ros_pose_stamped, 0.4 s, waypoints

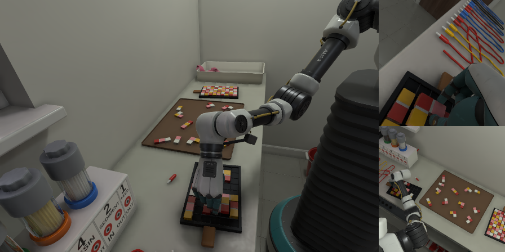R 616 -253 40, -1 5 -100, 84 55 2, 7, tips 15 32 124, 16 63 125, 7 45 63, -10 42 56, -22 42 51. Base. Camera 888 -28 526, -56 -63 -53, -72 69 -7
pose: {position: {x: 0.6156, y: -0.2527, z: 0.0400}, orientation: {x: -0.474, y: -0.880, z: -0.019, w: 0.014}}
gripper: {position: 0.0073}
thumb: {thumb_x: 0.0151, thumb_y: 0.0317, thumb_z: 0.1245}
index: {index_x: 0.0155, index_y: 0.0633, index_z: 0.1252}
middle: {middle_x: 0.0066, middle_y: 0.0448, middle_z: 0.0628}
ring: {ring_x: -0.0105, ring_y: 0.0423, ring_z: 0.0558}
little: {little_x: -0.0221, little_y: 0.0415, little_z: 0.0508}
base: {forward: 0.0000, left: 0.0000, turn_left: 0.000}

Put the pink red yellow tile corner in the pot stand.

pose: {position: {x: 0.6153, y: -0.2527, z: 0.0262}, orientation: {x: -0.474, y: -0.880, z: -0.019, w: 0.014}}
gripper: {position: 0.0000}
thumb: {thumb_x: 0.0161, thumb_y: 0.0438, thumb_z: 0.1205}
index: {index_x: 0.0172, index_y: 0.0518, index_z: 0.1216}
middle: {middle_x: 0.0066, middle_y: 0.0448, middle_z: 0.0631}
ring: {ring_x: -0.0102, ring_y: 0.0422, ring_z: 0.0558}
little: {little_x: -0.0214, little_y: 0.0407, little_z: 0.0516}
